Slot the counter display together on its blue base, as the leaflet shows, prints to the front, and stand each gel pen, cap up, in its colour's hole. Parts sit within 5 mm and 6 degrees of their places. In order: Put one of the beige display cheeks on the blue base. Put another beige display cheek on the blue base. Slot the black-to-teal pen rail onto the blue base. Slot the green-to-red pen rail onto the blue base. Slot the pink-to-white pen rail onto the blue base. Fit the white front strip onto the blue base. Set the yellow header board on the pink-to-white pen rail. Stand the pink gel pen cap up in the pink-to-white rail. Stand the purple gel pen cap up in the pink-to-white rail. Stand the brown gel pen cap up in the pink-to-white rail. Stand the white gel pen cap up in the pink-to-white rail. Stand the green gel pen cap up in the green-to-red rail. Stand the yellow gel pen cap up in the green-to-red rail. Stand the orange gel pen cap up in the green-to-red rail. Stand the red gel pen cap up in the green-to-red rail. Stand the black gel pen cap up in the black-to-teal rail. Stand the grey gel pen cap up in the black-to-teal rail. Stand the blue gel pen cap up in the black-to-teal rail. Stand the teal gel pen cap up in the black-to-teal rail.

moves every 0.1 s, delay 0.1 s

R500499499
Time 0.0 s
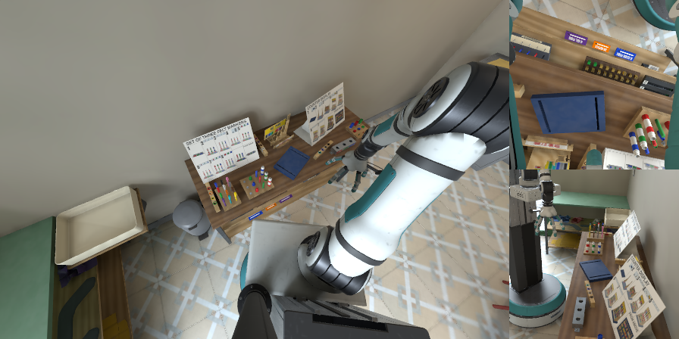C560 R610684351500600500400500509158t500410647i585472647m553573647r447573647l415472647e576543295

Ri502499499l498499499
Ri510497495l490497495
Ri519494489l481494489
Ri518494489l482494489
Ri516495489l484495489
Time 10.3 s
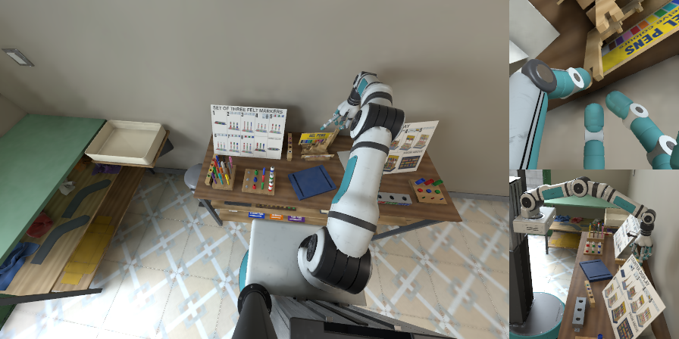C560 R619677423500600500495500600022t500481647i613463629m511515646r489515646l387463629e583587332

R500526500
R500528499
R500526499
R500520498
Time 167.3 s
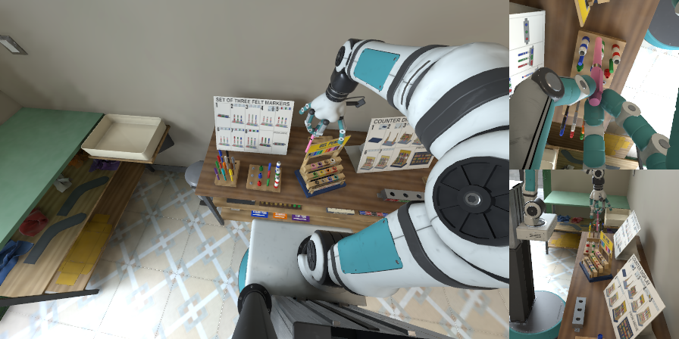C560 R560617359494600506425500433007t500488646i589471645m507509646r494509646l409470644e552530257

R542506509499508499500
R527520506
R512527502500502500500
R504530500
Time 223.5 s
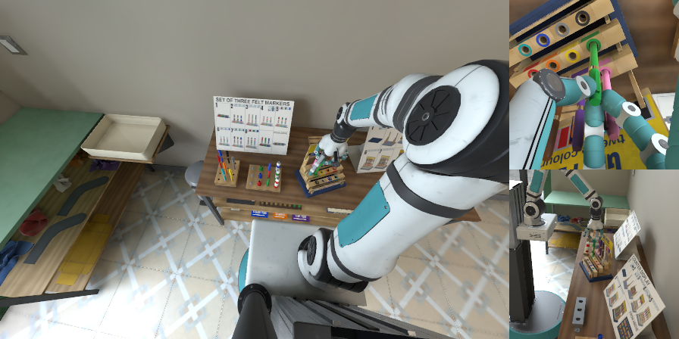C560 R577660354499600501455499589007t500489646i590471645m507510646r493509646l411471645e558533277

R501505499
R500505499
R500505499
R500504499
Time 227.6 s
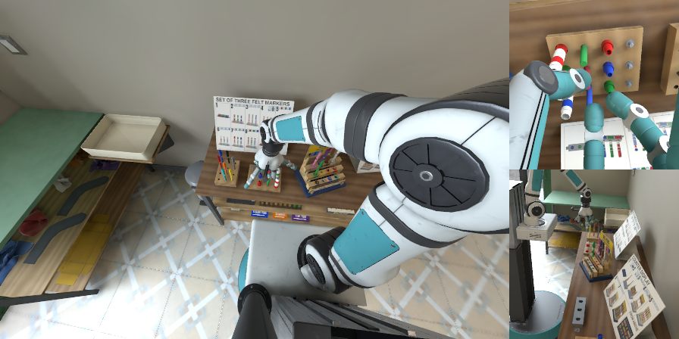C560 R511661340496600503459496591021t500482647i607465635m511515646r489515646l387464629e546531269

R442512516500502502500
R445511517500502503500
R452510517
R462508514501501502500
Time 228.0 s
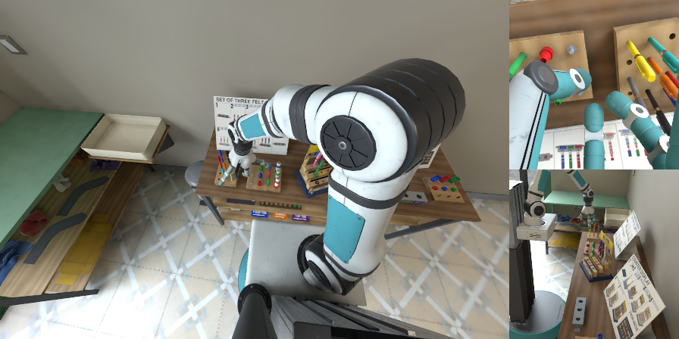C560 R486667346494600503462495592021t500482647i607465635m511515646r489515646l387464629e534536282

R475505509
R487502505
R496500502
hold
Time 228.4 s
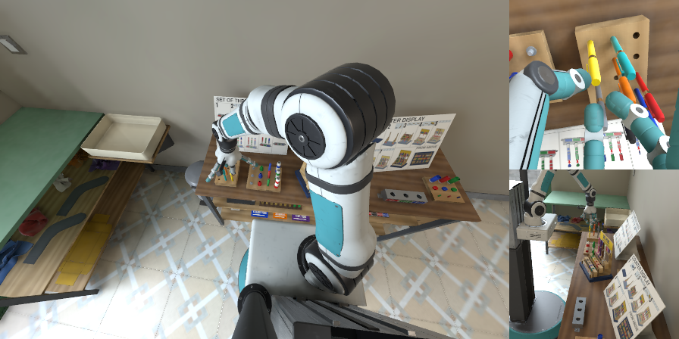C560 R474669350494600503462495593021t500482647i607465635m511515646r489515646l387464629e527540288

hold
R501503501500500501500
R501507502
R500512501
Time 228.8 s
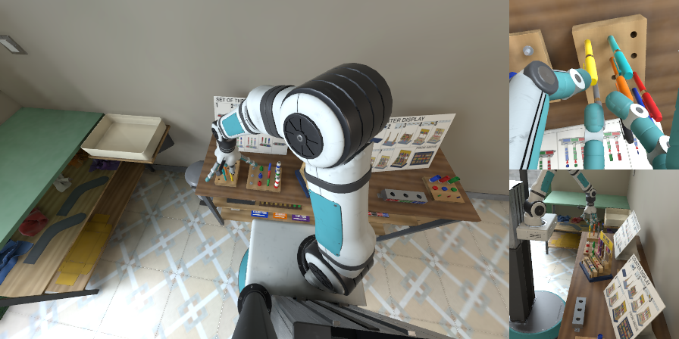C560 R473670351493600503462494592021t500482647i607465635m511515646r489515646l387464629e526540288

R500516500
R501514499
R501510499
R501504499
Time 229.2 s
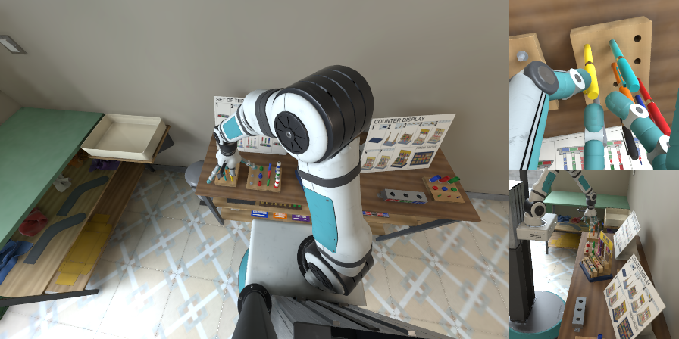C560 R473677351492600503462494593021t500482647i607465635m511515646r489515646l387464629e524543292

hold
hold
Rt500502500i506498494m500499500r501499500
Rt500505500m498496500r503497500
Rt500505499
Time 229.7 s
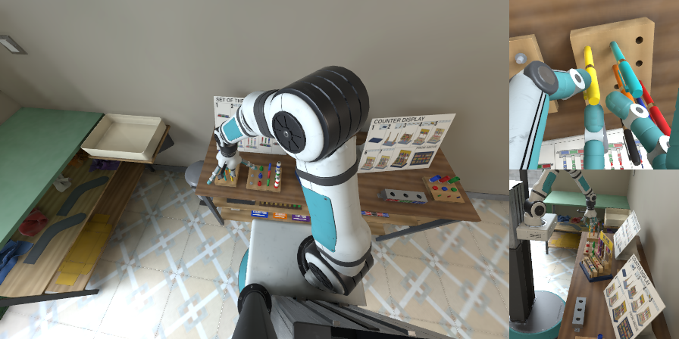C560 R473678351492600503462494593021t500482647i607465635m511515646r489515646l387464629e523543292

Rt500506500m497496500r503496500
Rm497496500r503496500
Rt500500499m499500500r500499500
Rt500504497i503499497m497497498r502497498l502500501
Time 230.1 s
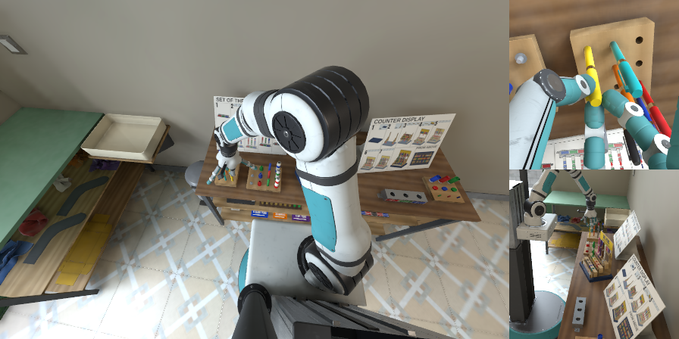C560 R473678351492600503462494592010t500488647i608465633m509511647r492511647l387464629e523543292

Rt500508495i500500499m496494496r504494496l506502505
Rt500510494i497501502m495493495r506493495
Rt500509495i495501504l506502505
Ri496501503m495493495r505493495l506502505
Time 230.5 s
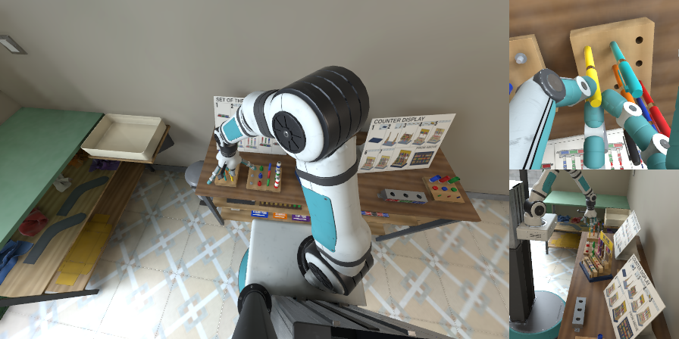C560 R473678351492600503462494592008t500490646i607466635m508510646r492510646l391465632e523543292

Rl506502505
Ri499501501l506502504
R501498499l506502504
R501493499l507502504
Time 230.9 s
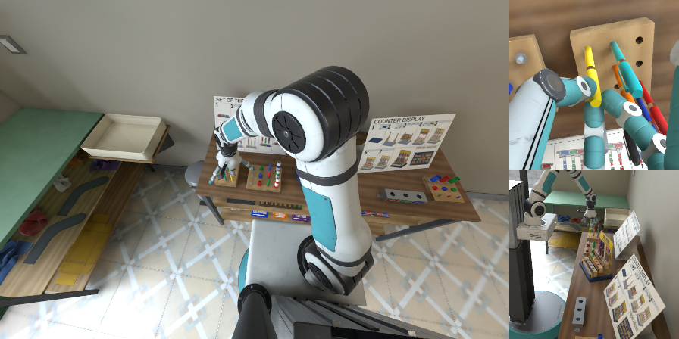C560 R473678351492600503462494592007t500490645i600468640m508510646r493510646l397467637e523543292

R501487499l507502504
R501480499l507502504
R502475499i499500500r506494495l507502504
R506474499
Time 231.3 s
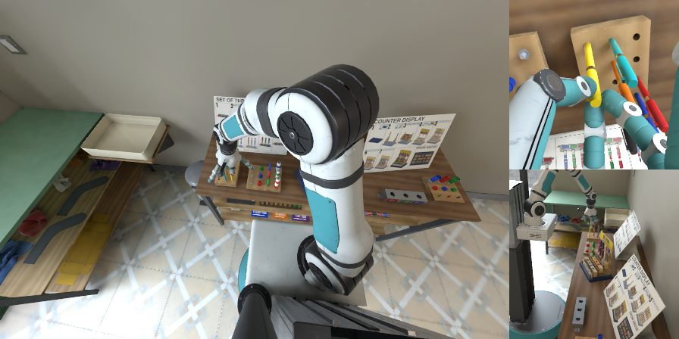C560 R473673351492600503462494592007t500490645i600468640m508510646r493510646l406469643e525541290

R512476500
R521480500i496501502
R529482500i495502503
R540480501500499500500
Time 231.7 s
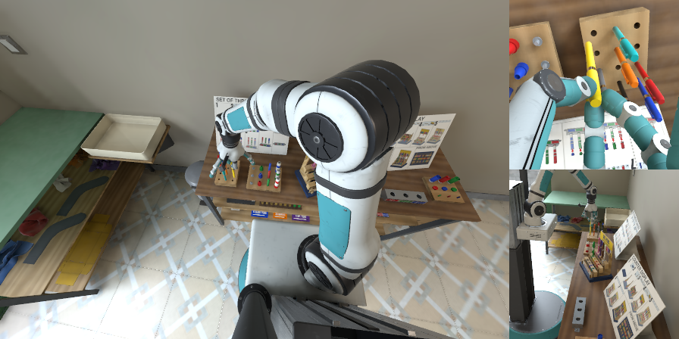C560 R478663351492600503462494592007t500490645i598468641m508510646r493510646l411471645e531537284

R550477501i495501502r505493496
R555475501
R556475501500499499500i497501501
R556476501i497501501
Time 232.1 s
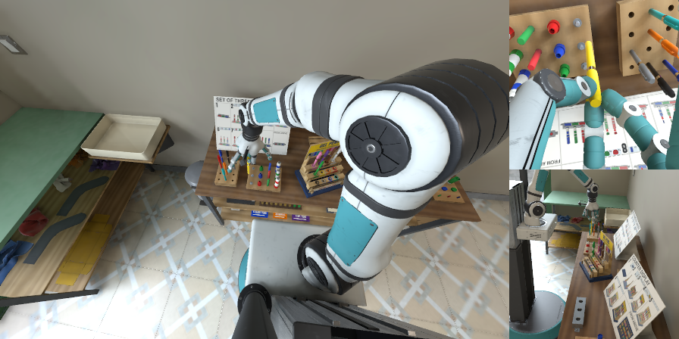C560 R495655352491600503462494592007t500490645i592470644m508510646r493510646l411471645e542533276

R555476501500499499500
R555475501500499499500
R556475501499499499500
R556475501499499499500
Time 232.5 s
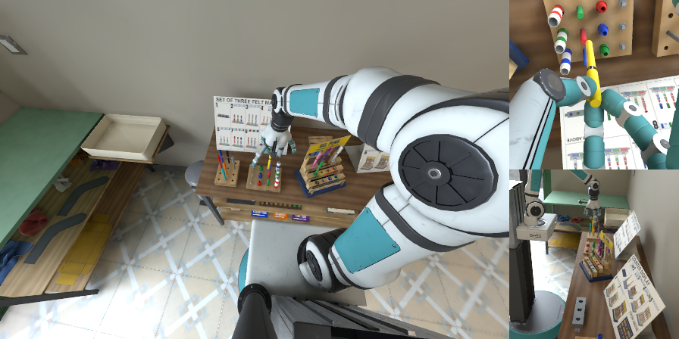C560 R519644353491600504460493591007t500490645i589471645m508510646r493510646l411471645e550530265

R556475501500499499500
R557475501500499499500
R557475502500499499500
R556476502500499499500
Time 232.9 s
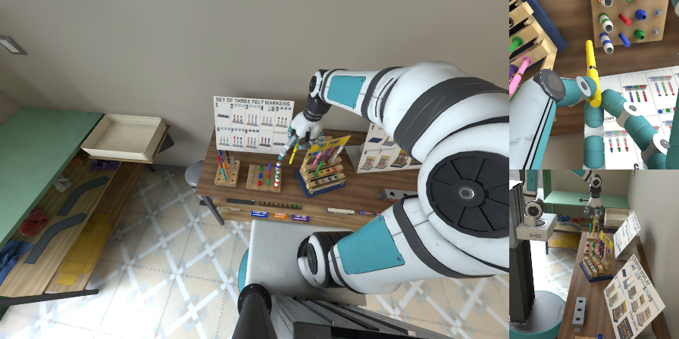C560 R546632354491600503459494591007t500490645i589471645m508510646r493510646l411471645e552530259

R556476502500499499500
R557477502499499499500
R556482502499499499500
R547499502500499499500
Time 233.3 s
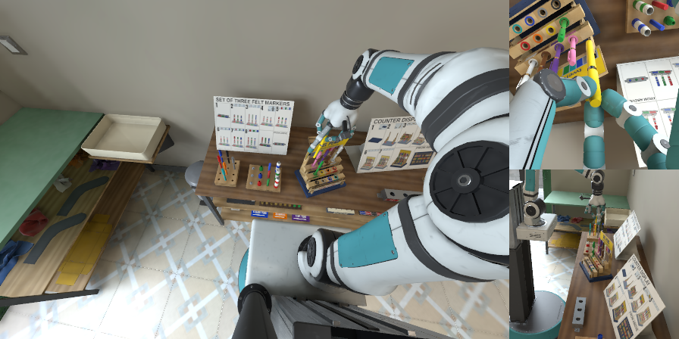C560 R570622356491600503457494590007t500490645i589471645m508510646r493510646l411471645e553530259

R535517501
R520527500
R508529500
R502529500
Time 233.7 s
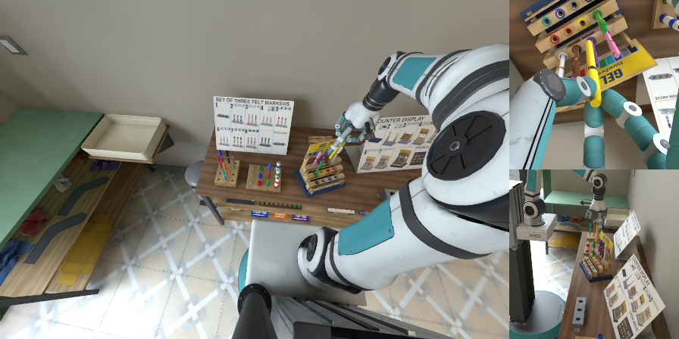C560 R586627356491600503456494590007t500490645i589471645m508510646r493510646l411471645e556530265

R500529499
R500529499
R500529499
R500529499t500508496r506493495
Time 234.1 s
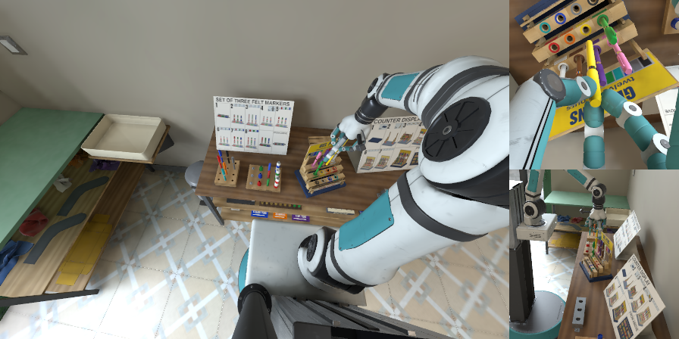C560 R586640356492600502456494590007t500490645i589471645m508510646r493510646l411471645e558531270

R500528499
R501522499
R501515499
R500508499
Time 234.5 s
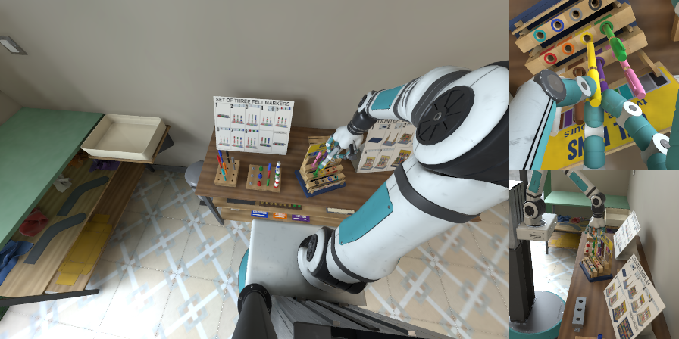C560 R586651356492600502456494590007t500489646i589471645m508510646r493510646l411471645e560533276

hold
hold
hold
R501499499500499499500
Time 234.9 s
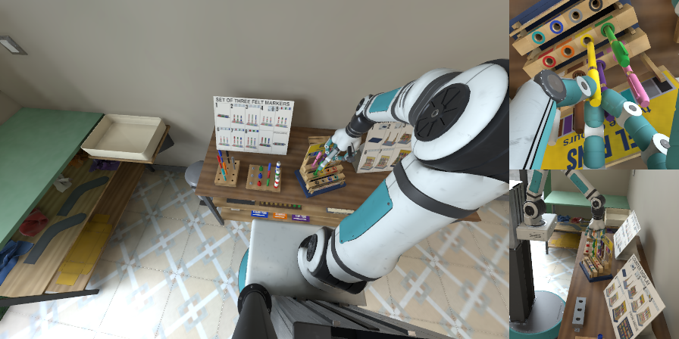C560 R586654356492600503456494590007t500489646i589471645m508510646r493510646l411471645e561533277

R501501500499499497500
R500503500498499496500
R500504500
R500504499
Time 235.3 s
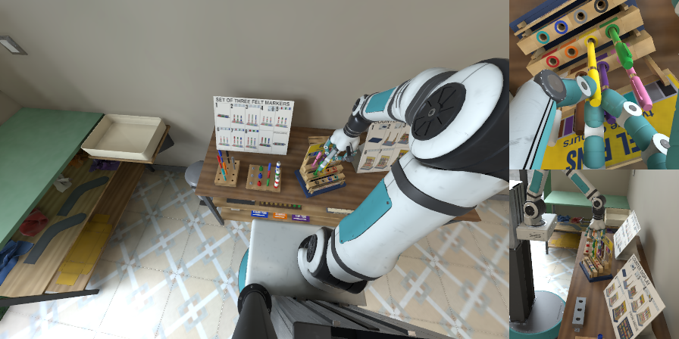C560 R586655357496600501455498589007t500489646i589471645m508510646r493510646l411471645e560533278

R501505498
R501505498
R500505499
R500505499
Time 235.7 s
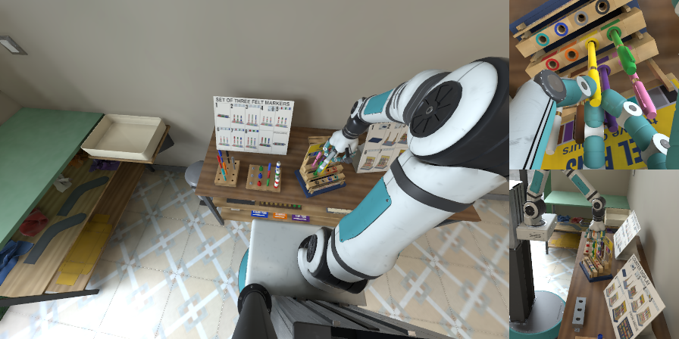C560 R586658356496600501455498589007t500489646i589471645m508510646r493510646l411471645e561534280

R501505499
R501505499
R500505499
R500505499
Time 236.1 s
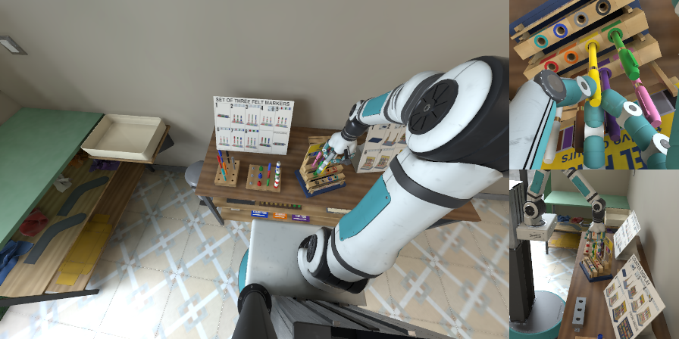C560 R586660356496600501455498589007t500489646i589471645m508510646r493510646l411471645e561534281

R500505499
R501504499
R501504499
R500504499
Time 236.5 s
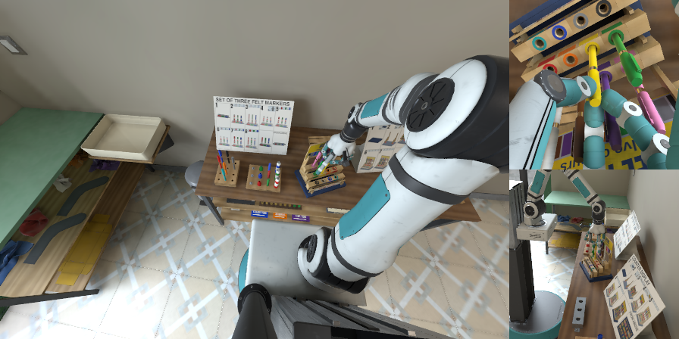C560 R586662356496600500455498589007t500489646i589471645m508510646r493510646l411471645e562535283

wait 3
Rt500505497m497497498r503496497
Rt500501500m500499500r500499500
Rt500499500m500501500r500501500
Rm500501500r500501500
Rt500499499m501501499r500501499
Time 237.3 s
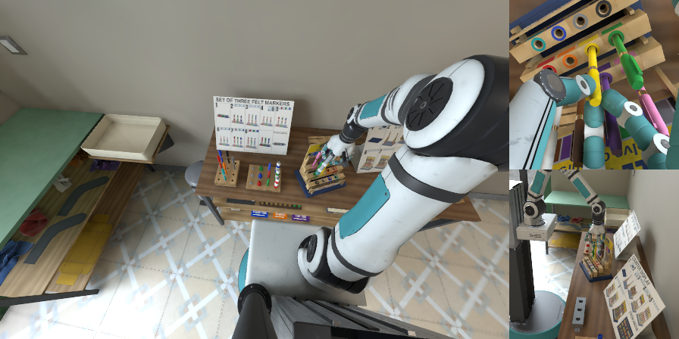C560 R586663357496600501455498589010t500488647i589471645m508511646r492511646l411471645e562535283

Rt500499500r499501500
Rt500496500i502499499m502503500r498503500l498500499
hold
Rt500496500i509497496l491497495
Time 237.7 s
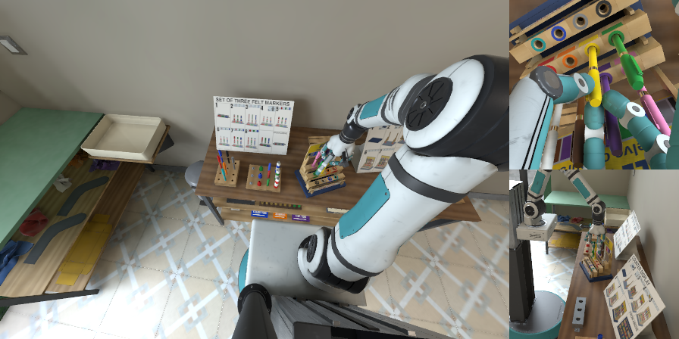C560 R586664357496600501455498589013t500487646i589471645m509512645r491512646l411471645e562535283

Ri512496493l487495492
Ri513496492r499501500l487495492
Ri513496491l487496491
Ri511496491l489497491
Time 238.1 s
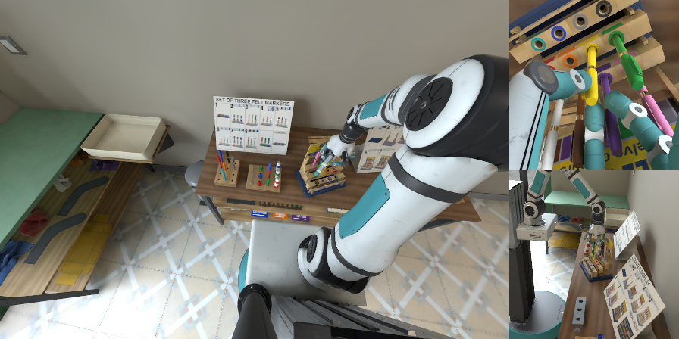C560 R586664357496600501455498589019t500483646i602467638m511514646r490514646l397466638e562535283

Ri508497493
Rm500501501
Rl497499498
R501493499i502500499
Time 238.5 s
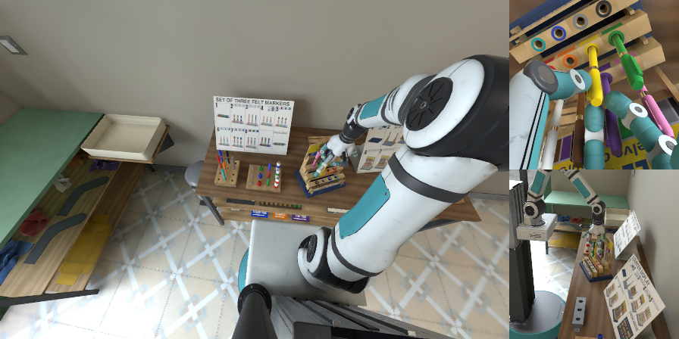C560 R586664357496600501455498589019t500483646i611463630m511514646r490514646l389464631e562535283

R501486499
R500477498
R498471498
R491473497
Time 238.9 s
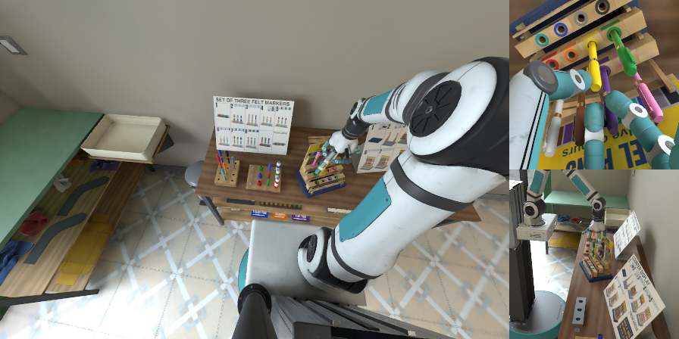C560 R586656356496600501455498589020t500483646i613463629m511515647r490515646l387464629e561534280

R482478495t500499501
R471489491
R461500488501500501500t500499500
R451506486
